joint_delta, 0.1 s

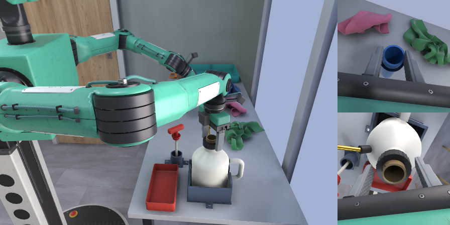R joints 99 27 -106 85 -81 79 34, 655 -123 215, 0 0 -100, 38 -93 0, 72. L joints 86 63 -98 105 37 -49 -111, 714 372 214, 78 4 -63, 5 -100 1, 36. Torso joints 678. Base. Camera 506 -775 685, 1 88 -48, 100 -3 -3

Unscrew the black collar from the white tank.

R506499490500507494801500 L500500500500500500500488 B500500500
